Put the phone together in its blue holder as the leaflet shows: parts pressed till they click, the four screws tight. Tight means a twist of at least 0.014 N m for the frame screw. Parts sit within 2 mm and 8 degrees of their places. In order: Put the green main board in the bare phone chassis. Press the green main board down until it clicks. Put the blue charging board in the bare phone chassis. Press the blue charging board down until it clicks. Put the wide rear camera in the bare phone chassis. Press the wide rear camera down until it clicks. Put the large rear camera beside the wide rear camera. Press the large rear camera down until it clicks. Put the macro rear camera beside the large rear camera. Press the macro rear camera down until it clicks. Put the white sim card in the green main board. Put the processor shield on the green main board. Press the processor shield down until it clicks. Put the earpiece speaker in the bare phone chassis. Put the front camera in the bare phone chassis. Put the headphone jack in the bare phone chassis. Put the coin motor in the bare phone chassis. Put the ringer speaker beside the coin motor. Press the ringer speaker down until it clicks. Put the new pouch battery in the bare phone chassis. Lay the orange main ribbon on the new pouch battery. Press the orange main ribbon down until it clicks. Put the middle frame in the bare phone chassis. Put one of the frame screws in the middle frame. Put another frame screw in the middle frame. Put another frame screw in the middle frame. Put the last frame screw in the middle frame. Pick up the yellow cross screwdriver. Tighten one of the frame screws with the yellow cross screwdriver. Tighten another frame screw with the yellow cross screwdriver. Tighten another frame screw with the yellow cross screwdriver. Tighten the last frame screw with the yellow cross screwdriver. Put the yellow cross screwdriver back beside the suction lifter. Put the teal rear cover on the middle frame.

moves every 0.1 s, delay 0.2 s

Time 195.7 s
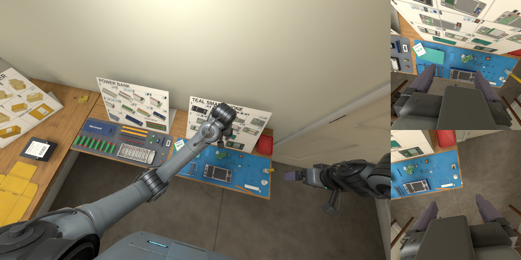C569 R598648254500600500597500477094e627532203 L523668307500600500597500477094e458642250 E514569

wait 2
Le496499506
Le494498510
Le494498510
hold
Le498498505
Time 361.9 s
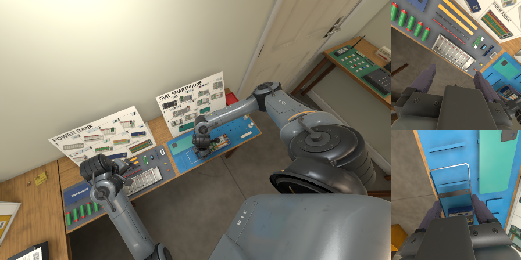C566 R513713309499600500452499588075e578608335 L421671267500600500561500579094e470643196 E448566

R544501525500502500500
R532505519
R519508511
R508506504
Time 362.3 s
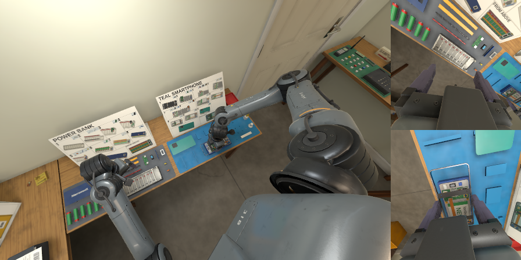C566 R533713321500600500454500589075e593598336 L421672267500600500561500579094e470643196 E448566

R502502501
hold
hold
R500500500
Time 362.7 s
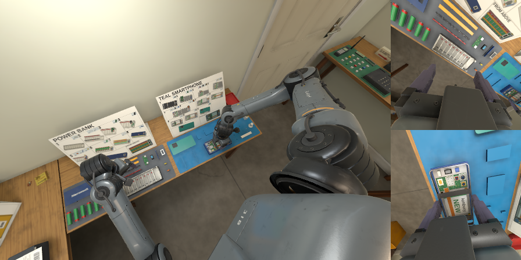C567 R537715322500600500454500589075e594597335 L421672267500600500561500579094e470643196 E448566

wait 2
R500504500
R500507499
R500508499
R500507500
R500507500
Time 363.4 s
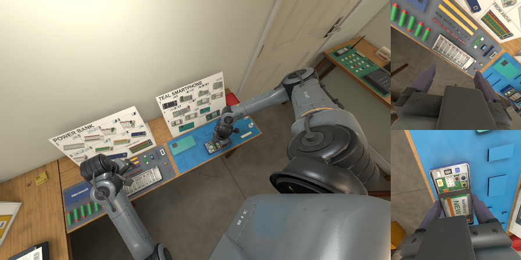C566 R537718322500600500454500589075e593599335 L421672267500600500561500579094e470643196 E448566

R501510499500500499500
hold
hold
R501505499
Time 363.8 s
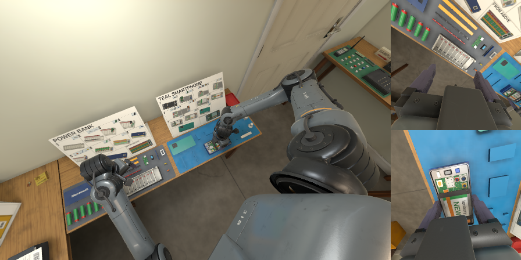C566 R536718322500600500454500589075e593599335 L421672267500600500561500579094e470643195 E448566

R501501500
R501500500
hold
hold
hold
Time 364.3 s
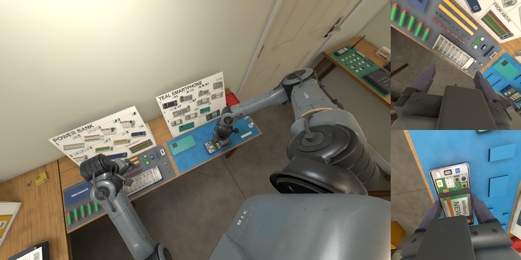C567 R537718322500600500454500589075e593599335 L421671267500600500561500579094e470643196 E448566

R500500500500500500510
R500500500500500500509
hold
R500500500
hold
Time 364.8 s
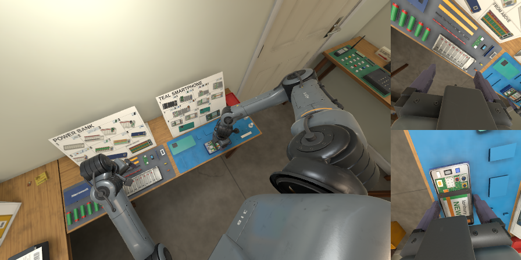C566 R537718322500600500454500589084e593599335 L421672267500600500561500579094e470643196 E448566

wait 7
R501493502500502500500
R503487505500505500460
R508487514500514500460
R512490524500524499460
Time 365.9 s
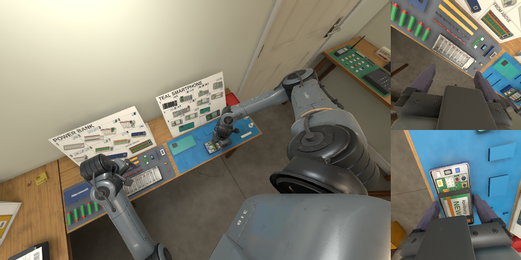C567 R537715323500600500457500591084e594597335 L421672267500600500561500579094e470643196 E448566

R516495530500531499500
R517500533500534500460
R518502533500535500460
R518502534500535500460
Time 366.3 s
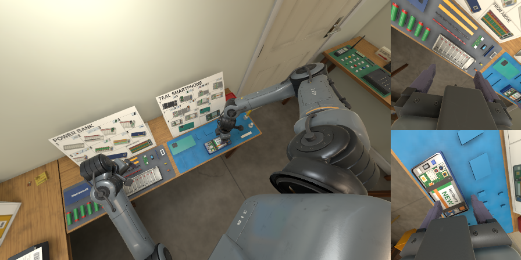C566 R544713335500600500500500600050e598592335 L421672267500600500561500579094e470643196 E448566

R518503534500535500500
R518503534500535500500
R518503532500534500500
R517504532501533500500
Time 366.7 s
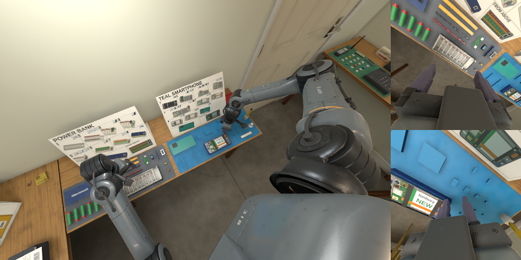C567 R551714350500600499552500586010e600590335 L421672267500600500561500579094e470643196 E448566

R515508530501531500500e496503501
R513513525500527500500
R508515517500518500500
R506515508500509500500
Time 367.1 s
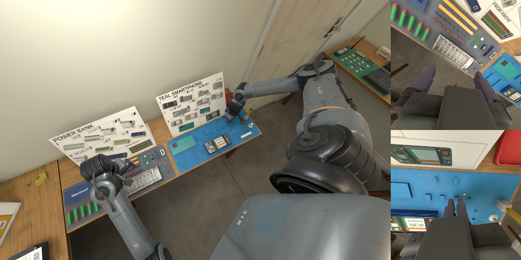C566 R558717362500600500582500557010e599592335 L421672267500600500561500579094e470643196 E448566

R502509503
R501503501
R500500501
hold
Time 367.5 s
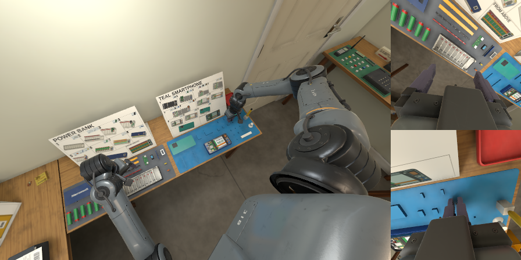C567 R560722366500600500589500546010e597595335 L421672267500600500561500579094e470643196 E448566

hold
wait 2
R500504500
R500507500
R500507500500501500500
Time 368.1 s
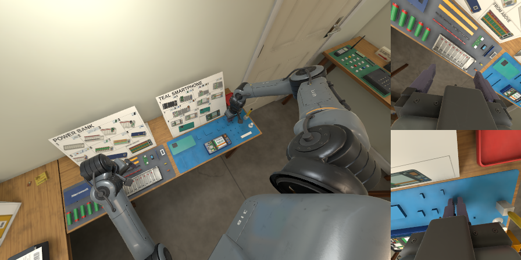C566 R560723366500600500589500546010e597596335 L421672267500600500561500579094e470643196 E448566

R500505500
R499503500
hold
hold
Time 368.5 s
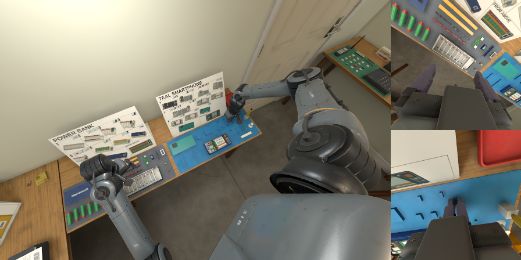C566 R560724366500600500589500545010e596597334 L421672267500600500561500579094e470643196 E448566

R500500500
R500498500
hold
hold
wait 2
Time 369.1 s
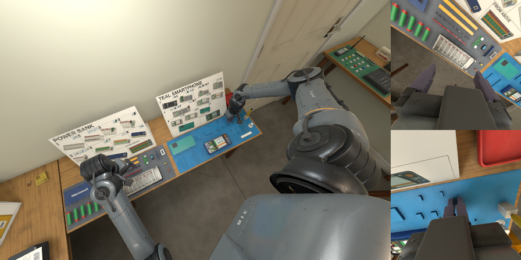C567 R560724366500600500589500545010e596597335 L421672267500600500561500579094e470643196 E448566

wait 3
R500500500500505500500
R500500500500509500500
R500500500500507500500
hold
hold
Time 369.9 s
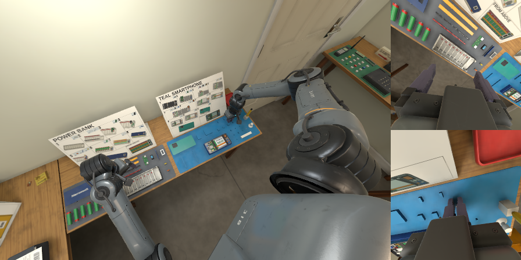C566 R560724366500600500593500538010e596597334 L421672267500600500561500579094e470643196 E448566

hold
hold
R500500500500500500497
hold
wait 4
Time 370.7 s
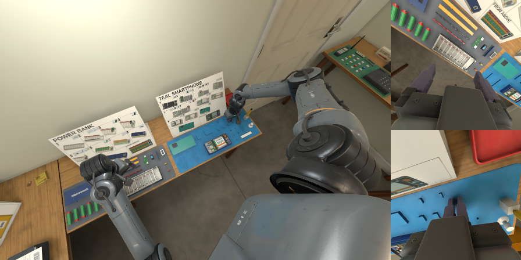C566 R560724366500600500593500537003e596597334 L421672267500600500561500579094e470643196 E448566

R500500500500500500497
hold
hold
hold
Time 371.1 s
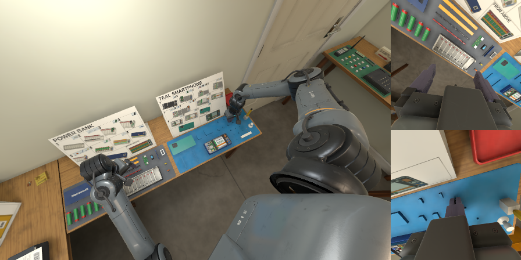C566 R560724366500600500593500537003e596597334 L421672267500600500561500579094e470643196 E448566

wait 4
R499492498
R497485494
R491481483500499500500
R484482469500498500500
R480486461500498500500
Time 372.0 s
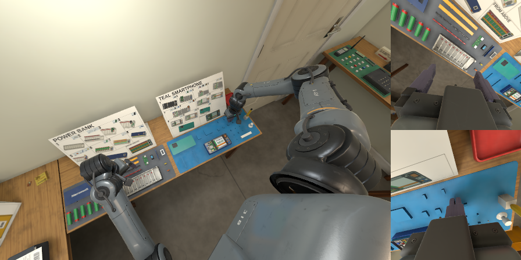C566 R558718362500600500593500537003e599593335 L421672267500600500561500579094e470643196 E448566

R477491458500498500500
R476495456500497500500
R476498454499497500500
R476499453499498500500e491511501
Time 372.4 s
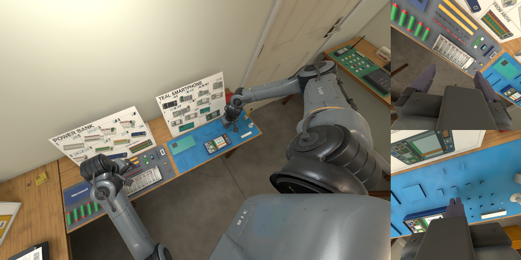C566 R547713341500600500591500541003e601591334 L421672267500600500561500579094e470643196 E448566

R475498454500498500500
R476499456500497500500
R479502459
R485506471500499500500
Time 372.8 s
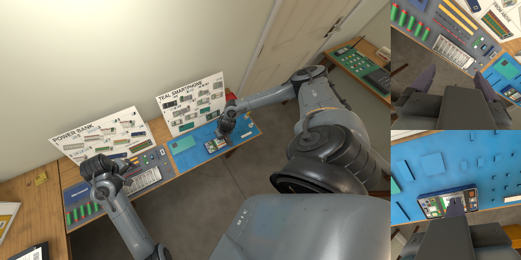C566 R536712322500600500590500544003e597597334 L421671267500600500561500579094e470643196 E448566

R491509483500499500500
R497507493
hold
hold
